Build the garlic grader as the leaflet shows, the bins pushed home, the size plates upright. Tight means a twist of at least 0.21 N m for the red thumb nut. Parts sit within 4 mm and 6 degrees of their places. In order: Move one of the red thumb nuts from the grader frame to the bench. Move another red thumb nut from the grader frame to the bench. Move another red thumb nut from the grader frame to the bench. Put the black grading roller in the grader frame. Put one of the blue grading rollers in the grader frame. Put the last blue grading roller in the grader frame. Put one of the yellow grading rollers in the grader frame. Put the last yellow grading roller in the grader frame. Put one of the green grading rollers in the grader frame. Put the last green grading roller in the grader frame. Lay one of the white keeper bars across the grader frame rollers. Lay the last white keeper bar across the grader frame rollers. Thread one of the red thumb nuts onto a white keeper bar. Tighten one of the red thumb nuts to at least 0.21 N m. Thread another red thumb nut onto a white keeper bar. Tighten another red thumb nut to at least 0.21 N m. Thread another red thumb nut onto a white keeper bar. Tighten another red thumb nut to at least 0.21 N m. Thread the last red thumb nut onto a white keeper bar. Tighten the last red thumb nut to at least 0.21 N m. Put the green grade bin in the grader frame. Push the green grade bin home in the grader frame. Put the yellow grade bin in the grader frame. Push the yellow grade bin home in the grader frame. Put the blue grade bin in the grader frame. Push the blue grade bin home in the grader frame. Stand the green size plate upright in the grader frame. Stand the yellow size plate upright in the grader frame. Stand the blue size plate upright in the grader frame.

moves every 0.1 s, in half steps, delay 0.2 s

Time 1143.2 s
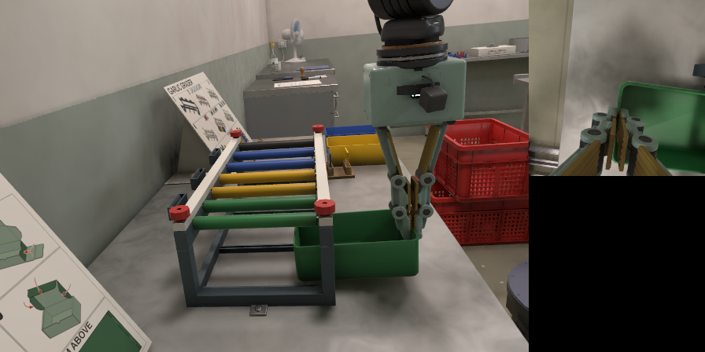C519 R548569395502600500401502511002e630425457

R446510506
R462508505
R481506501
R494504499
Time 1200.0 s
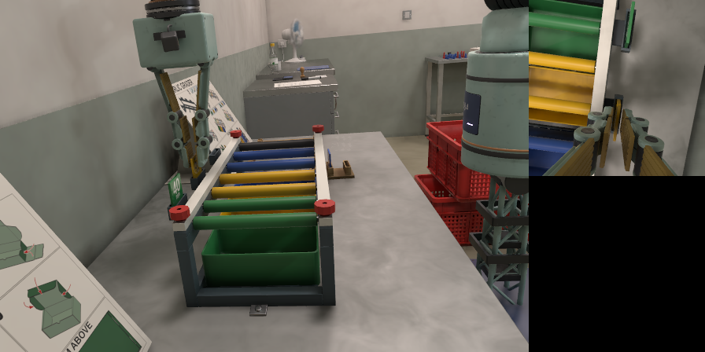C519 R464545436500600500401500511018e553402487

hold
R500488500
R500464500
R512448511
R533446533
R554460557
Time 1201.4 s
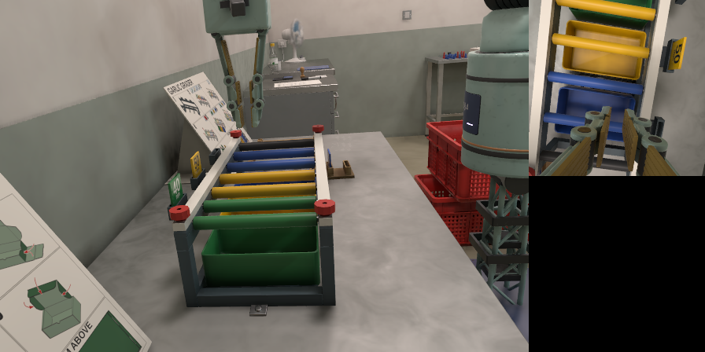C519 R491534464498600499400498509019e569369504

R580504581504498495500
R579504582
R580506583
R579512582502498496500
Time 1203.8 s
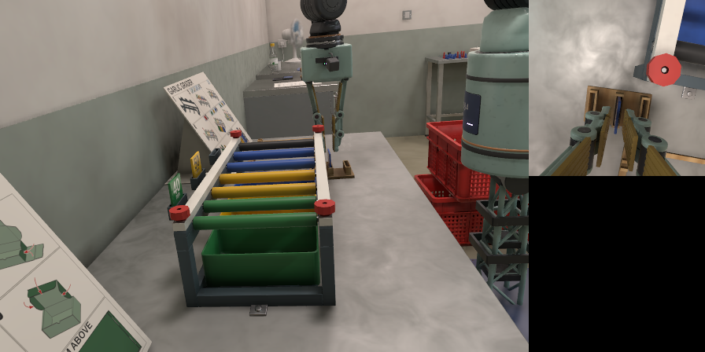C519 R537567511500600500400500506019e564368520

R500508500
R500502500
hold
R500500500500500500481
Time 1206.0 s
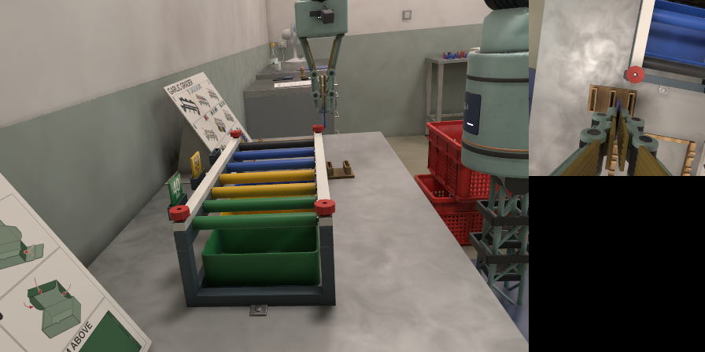C519 R533538509499600500400499506002e584348526

R406470448
R405478447
R405484447498502504500
R402490446
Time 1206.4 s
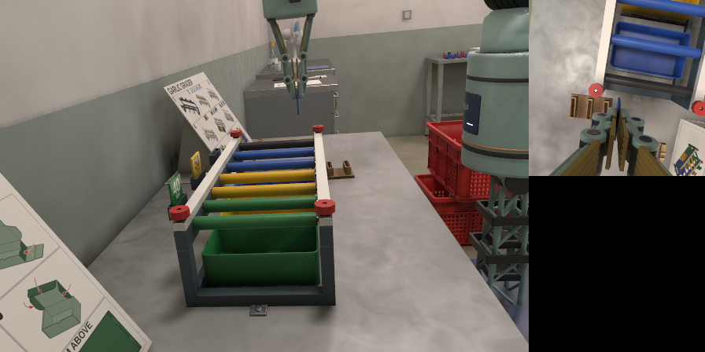C519 R515528499502600501400502508002e582350524

R402492446498502504500
R402498446
R402506446498502504500
R403518448
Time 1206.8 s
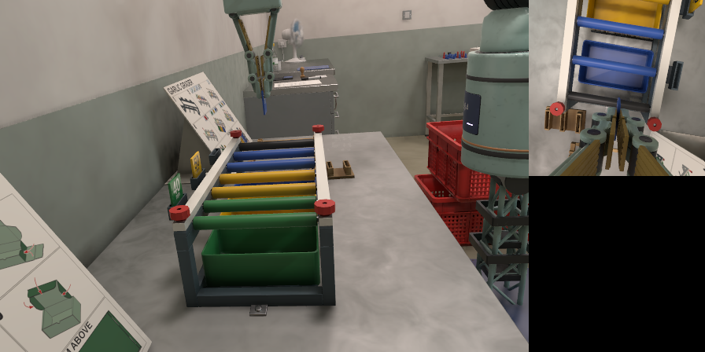C519 R495524488502600501400502509002e574359518

R410530451499502506500
R427546461
R448558470
R470554484
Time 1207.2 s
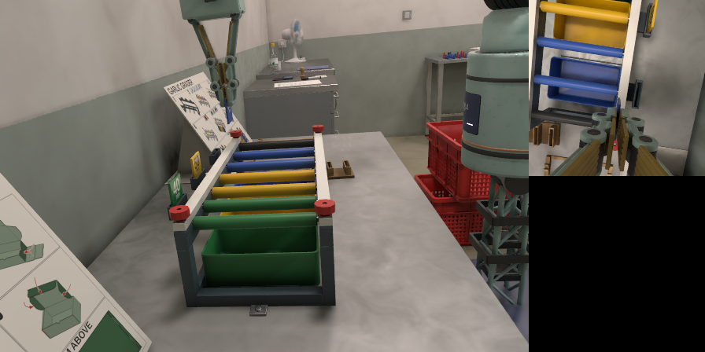C519 R475527477503600501401502510002e562373512

R485542493
R497524499
hold
R500502500
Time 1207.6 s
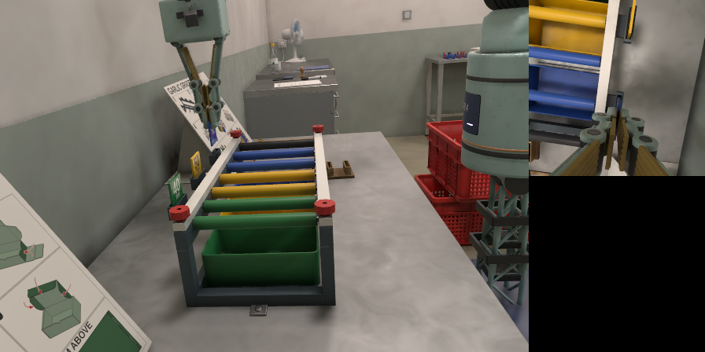C519 R468537473501600501401501510002e555382509

hold
hold
hold
hold
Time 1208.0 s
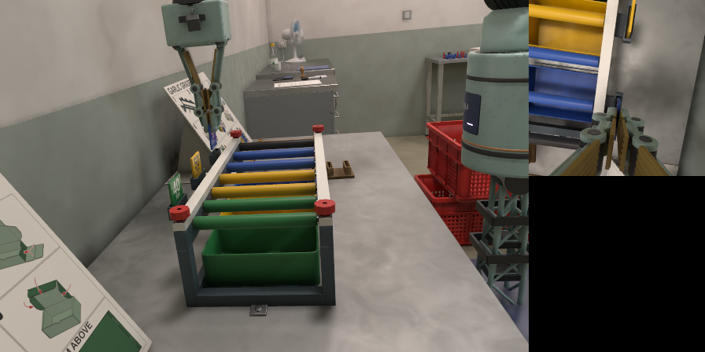C519 R468538473500600501401500510002e555382509

R500504500
R501506502
R501508502
R500510500
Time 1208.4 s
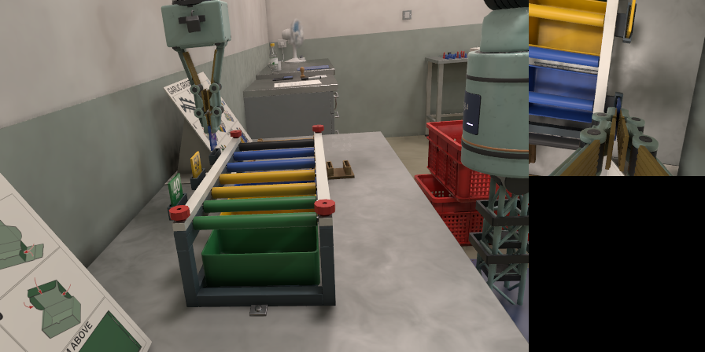C519 R468539473500600501401500510002e555383508

R500510500
R500510500
R500510500
R500512500
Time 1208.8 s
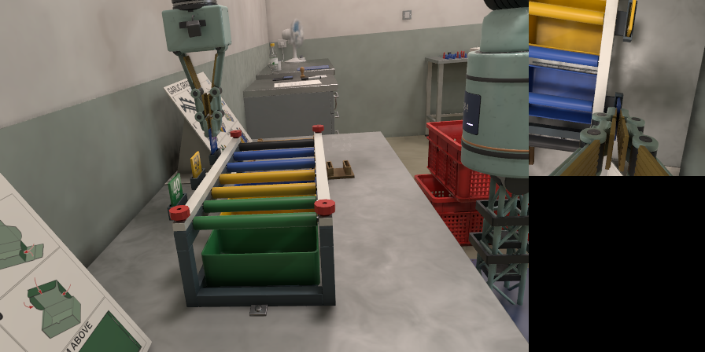C519 R468541473500600501401500510002e554384508

R500512500
R500510500
R500510500
R500510500
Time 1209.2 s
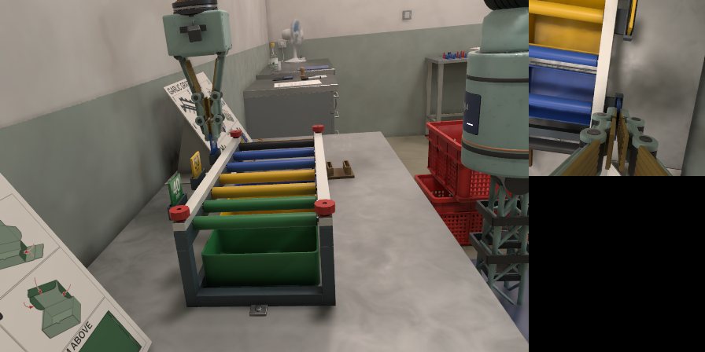C519 R468543473500600501401500510002e553385508

R500510500
R500510500
hold
R500500500
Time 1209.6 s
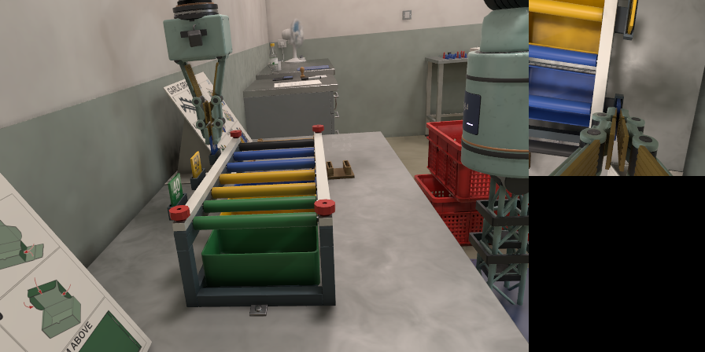C519 R468545473500600501401500510002e553386508

hold
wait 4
R500500500500500500513
hold
hold
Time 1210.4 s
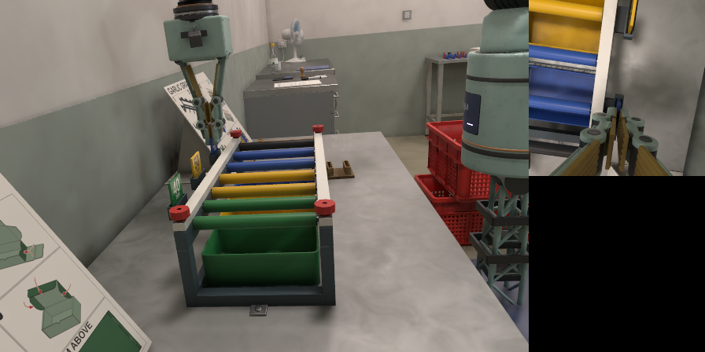C519 R468545473500600501401500510002e553386508

hold
R500496500
R500480500
R500458500500502500506
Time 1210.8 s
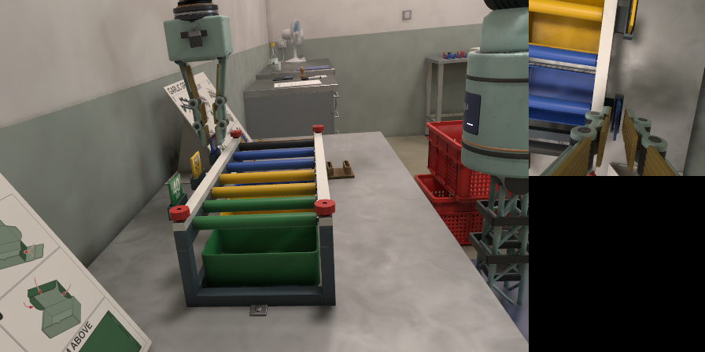C519 R468545473500600501401500510019e553386508

R500432500
R505414497500500500510
R521414481
R541428462499500498511
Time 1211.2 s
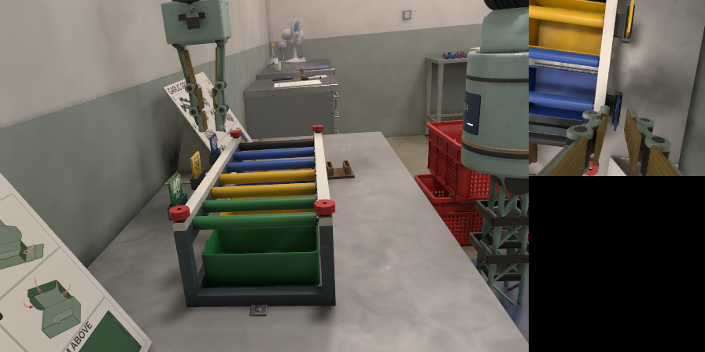C519 R468535473499600500401499511028e556382509

R558452443
R568470436502500499509
R574480432
R576484430501500497509
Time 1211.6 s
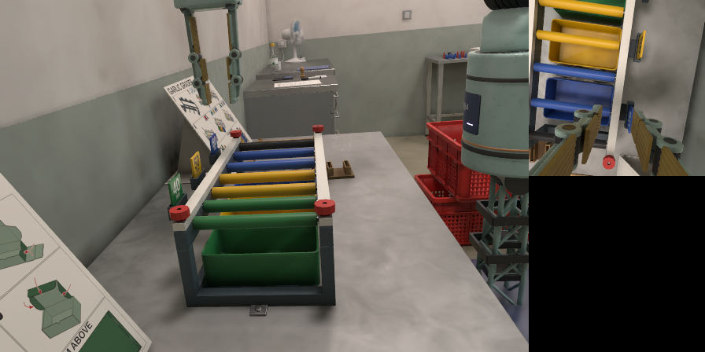C519 R477521465499600500401499511047e565371507

R574484432
R570486432501500497507
R564488441
R553490451
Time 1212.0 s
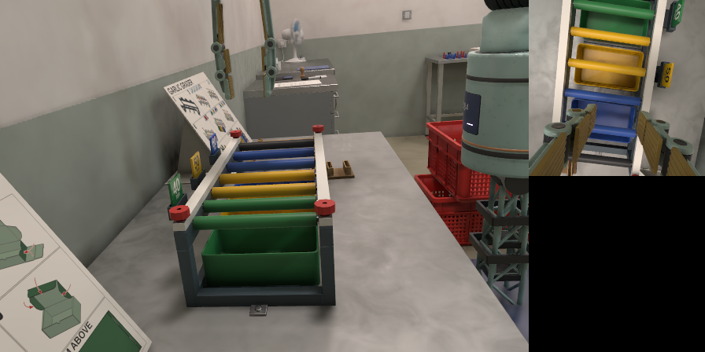C519 R493517450499600500401499511064e576365500

R538492464498500497500
R526494475
R514498488
R505500497499500498503
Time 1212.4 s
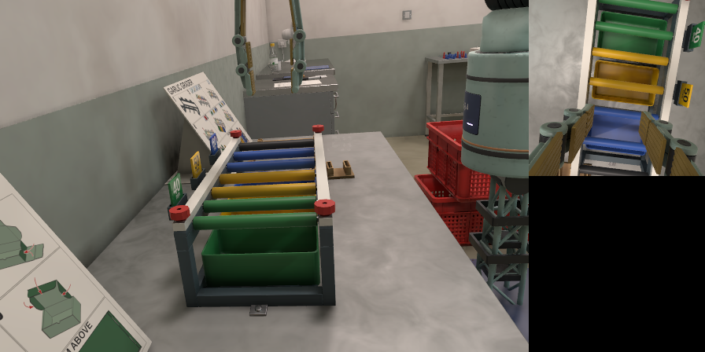C519 R503515440499600501401499511067e583362494

hold
hold
hold
hold
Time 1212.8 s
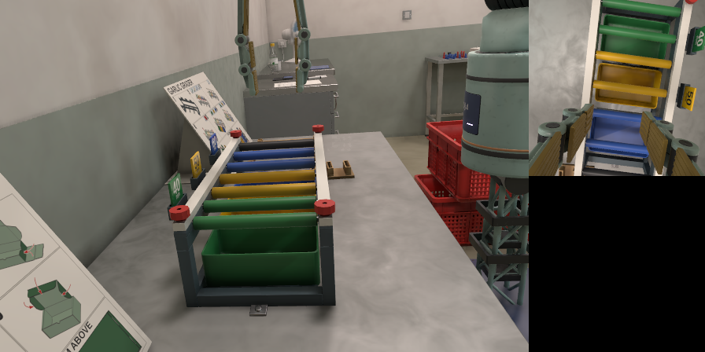C519 R504515439500600501401499511070e584362493

hold
hold
hold
hold
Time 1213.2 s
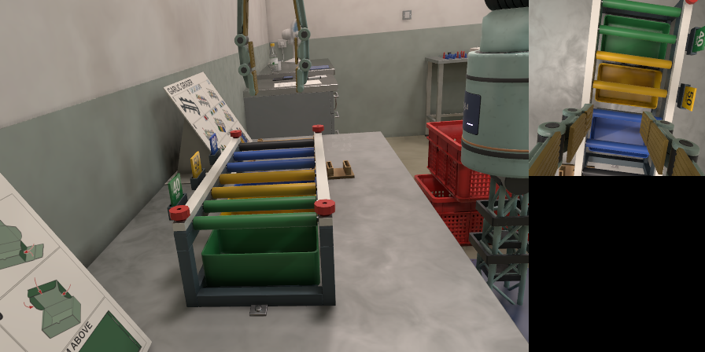C519 R504515439500600500401500511070e583362494

hold
hold
hold
hold
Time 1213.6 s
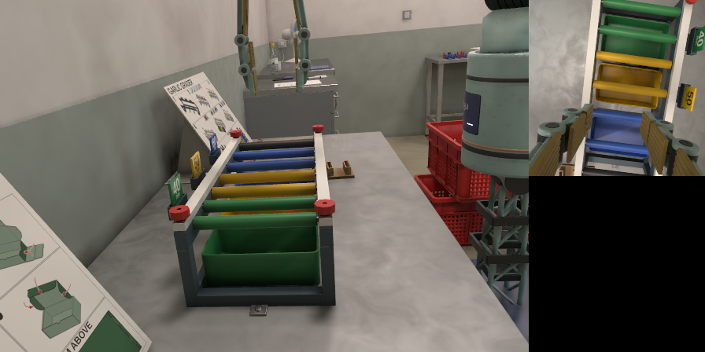C519 R504515439500600500401500511070e583362494

done
